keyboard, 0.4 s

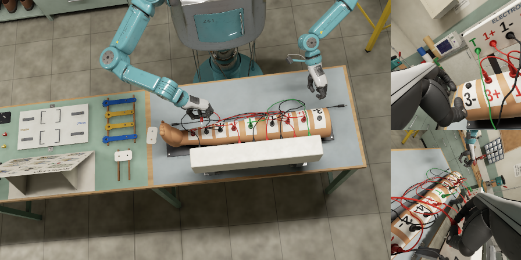R -174 1528 547, 2 92 -39, 100 0 7, 1, tips 17 35 107, 18 57 108, 7 44 65. L 284 1612 661, -3 93 -35, -49 29 82, 8, tips 17 -30 106, 18 -64 108, 6 -43 74. Base. Camera 1808, -12 94 31, 99 13 0

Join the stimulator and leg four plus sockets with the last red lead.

R> d18 s26 x1 L> d62 f37 w11 i9 e7 l11
